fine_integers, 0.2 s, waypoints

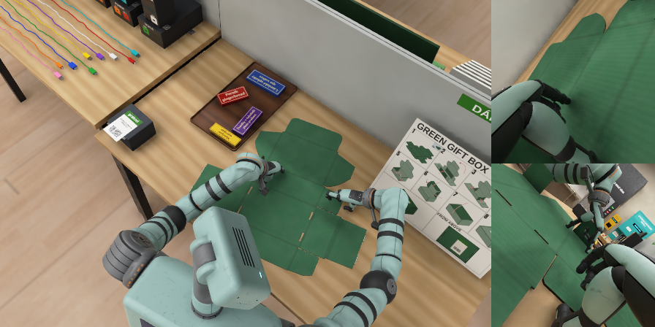R 606 -130 8, -2 34 -94, -5 94 34, 30, tips 12 10 91, 13 70 91, 5 37 62. L 587 95 11, 0 0 -100, -94 33 0, 60, tips 12 10 103, 12 -89 104, 5 -37 62. Base. Camera -116 -202 1356, 45 26 -85, 48 -88 -1
60646,-12981,827,869,-30825,-5457,3023,1178,1030,9088,1313,6964,9113,523,3663,6228,58653,9475,1106,18112,-25624,39,5997,1235,964,10334,1233,-8930,10364,515,-3657,6213,0,0,0

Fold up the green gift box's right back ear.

60680,-12908,256,823,-30763,-5471,3159,1309,893,9115,1314,6970,9108,524,3664,6239,58741,9552,583,18116,-25631,60,5966,1299,984,10334,1333,-8730,10464,516,-3657,6244,-2,-4,1
